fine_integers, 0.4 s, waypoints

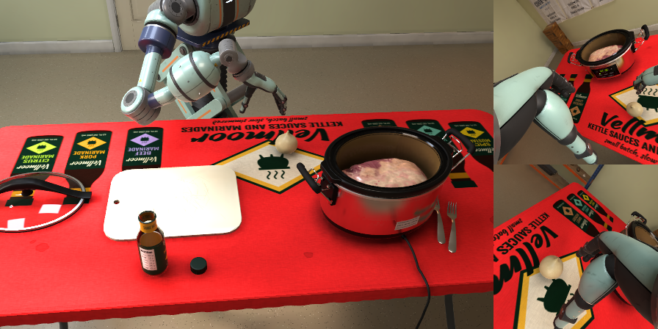R 471 -250 184, 0 -1 -100, 67 74 -1, 96, tips 15 -12 123, 21 106 124, 4 106 125, -13 107 122. L 382 -48 470, 0 0 -100, -100 0 0, 96, tips 15 12 123, 21 -106 124, 4 -106 125, -13 -107 122. Camera 1198 -1227 956, -48 61 -63, 77 64 2
47051,-25033,18445,11304,29246,-162,9600,1494,-1205,12306,2111,10565,12424,395,10633,12532,-1255,10669,12162,38176,-4846,47038,-22221,22174,22,9600,1508,1201,12308,2109,-10565,12424,400,-10619,12530,-1253,-10689,12154

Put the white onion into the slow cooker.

50553,-17002,16226,10141,29621,-84,9600,1492,-1200,12307,2112,10562,12425,393,10631,12533,-1256,10666,12164,38163,-4817,47036,-22224,22182,6,9600,1507,1201,12308,2109,-10565,12424,400,-10619,12530,-1253,-10689,12154
